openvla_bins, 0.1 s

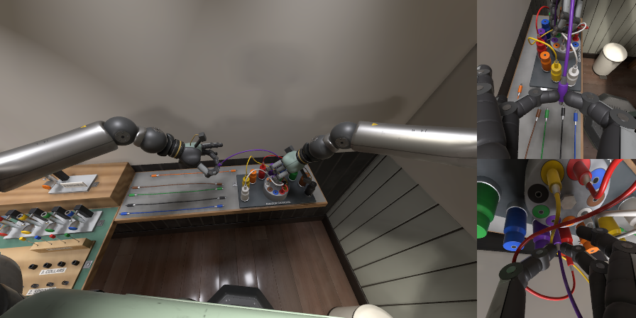R 171 47 710, -40 36 84, -77 38 -52, 1, tips 0 -8 144, 23 34 147, 0 11 148, -23 41 147. L -75 22 608, 76 33 55, 14 75 -64, 4, tips 0 18 130, 23 -87 141, 0 -3 133, -23 -77 145. Base. Camera 1512, 0 -69 -72

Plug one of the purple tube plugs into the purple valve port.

128 130 130 128 128 128 0 128 128 128 128 128 128 128 128 128 128 128 128 128 128 128 128 128 128 0 128 128 128 128 128 128 128 128 128 128 128 128 128 128 128
